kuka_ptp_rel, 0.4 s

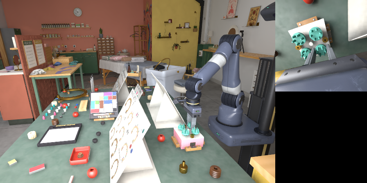R joints -31 24 94 0 62 26, 408 207 83, 0 0 -100, 7 -100 0, 36. Torso joints 411. Base. Camera 736 997 547, -6 -95 -31, -100 7 -3

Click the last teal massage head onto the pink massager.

PTP_REL {A1 0.00, A2 1.03, A3 0.72, A4 0.00, A5 -1.74, A6 0.00}
GRIP(0.0)
